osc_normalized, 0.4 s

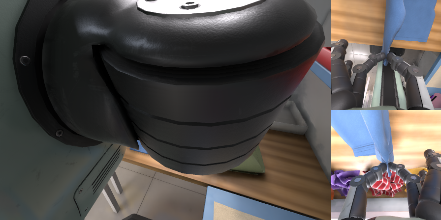R 612 43 128, 1 -1 -100, 1 100 -1, 0, tips 0 -6 145, 23 78 145, 0 10 149, -23 78 145. L 330 48 210, 0 0 -100, -1 -100 0, 0, tips 0 10 146, 23 -78 145, 0 -7 148, -23 -78 145. Base. Camera -34 -247 482, 77 27 -58, 30 -95 -5

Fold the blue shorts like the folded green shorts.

[0.000, -0.065, -0.033, 0.048, -0.008, 0.000, 1.00, 0.000, 0.000, 0.000, 0.000, 0.000, 0.000, 0.000, 0.000, 0.000, 0.000, 0.000, 0.000, -0.013, -0.125, -0.061, 0.016, 0.007, 0.001, 1.00, 0.000, 0.000, 0.000, 0.000, 0.000, 0.000, 0.000, 0.000, 0.000, 0.000, 0.000, 0.000, 0.000, 0.000, 0.000]
